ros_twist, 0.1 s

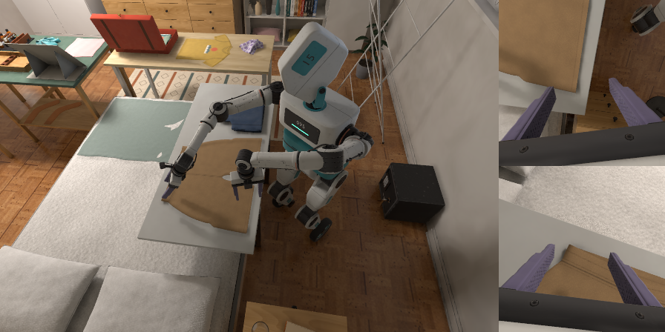R 733 -354 867, 45 -35 -82, -62 -79 0, 90. L 494 30 994, -1 1 -100, -84 54 1, 90. Base. Camera 872 529 2039, -37 -47 -80, -75 66 -4

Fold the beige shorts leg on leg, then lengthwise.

right_twist: {linear: {x: 0.004, y: 0.001, z: -0.014}, angular: {x: 0.05, y: 0.00, z: 0.01}}
right_gripper: {position: 0.088}
left_twist: {linear: {x: 0.039, y: 0.004, z: -0.065}, angular: {x: 0.00, y: 0.03, z: 0.67}}
left_gripper: {position: 0.088}
cmd_vel: {linear: {x: 0.000, y: 0.000}, angular: {z: 0.00}}
